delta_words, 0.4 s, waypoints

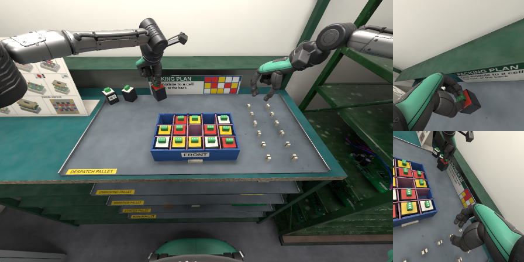R 224 301 435, 0 100 -1, -66 0 76, 25, tips 15 26 125, 24 67 126, 6 66 126, -10 40 66, -21 40 59. L -163 325 552, 0 100 1, 57 1 -82, 9, tips 16 -35 124, 24 -59 125, 7 -59 125, -10 -41 57, -21 -40 52. Base. Head -1 43. Camera 462, 0 75 66, 100 0 0

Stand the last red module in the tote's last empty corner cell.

R right 0t500500500i500500500m500500500r500500500l500500500 L right 20 up 53 near 60 cw 14 tipleft 1 close 9t502479492i498510497m499511495r499499499l500499499
